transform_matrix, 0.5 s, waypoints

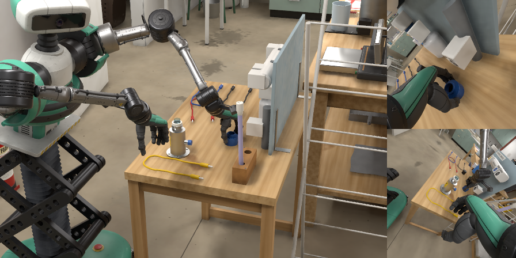R 437 -70 918, 0 -1 -100, 12 99 -1, 59, tips 15 10 124, 21 84 125, 4 84 125, -12 85 122, -27 84 111. L 597 294 785, 1 0 -100, -43 -90 0, 41, tips 15 -20 124, 24 -77 125, 5 -76 125, -10 -40 63, -21 -39 57. Base. Camera 1074 -1441 1760, -30 83 -46, 94 33 -2
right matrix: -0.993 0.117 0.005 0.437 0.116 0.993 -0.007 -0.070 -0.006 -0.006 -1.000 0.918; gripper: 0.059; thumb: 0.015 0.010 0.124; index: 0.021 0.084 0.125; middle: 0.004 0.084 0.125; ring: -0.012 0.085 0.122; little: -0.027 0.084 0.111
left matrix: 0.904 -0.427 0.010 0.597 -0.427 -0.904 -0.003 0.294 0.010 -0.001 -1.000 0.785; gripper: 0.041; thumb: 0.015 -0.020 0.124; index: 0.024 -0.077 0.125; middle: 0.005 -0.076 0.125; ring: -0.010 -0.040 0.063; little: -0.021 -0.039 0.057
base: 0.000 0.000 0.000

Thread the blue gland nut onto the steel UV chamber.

right ring: -0.012 0.086 0.122; little: -0.028 0.088 0.110
left matrix: 0.894 -0.448 0.010 0.576 -0.448 -0.894 -0.004 0.278 0.010 -0.001 -1.000 0.863; gripper: 0.026; thumb: 0.016 -0.046 0.117; index: 0.023 -0.062 0.122; middle: 0.006 -0.061 0.121; ring: -0.010 -0.040 0.059; little: -0.021 -0.040 0.053
